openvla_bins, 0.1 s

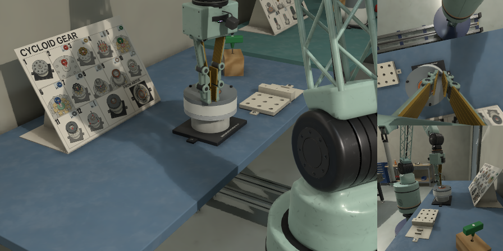R 56 -87 1352, 2 90 44, -80 27 -53, 14. Base. Camera 653, -2 -90 -44

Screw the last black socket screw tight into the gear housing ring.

128 128 128 128 101 115 21 128 128 128
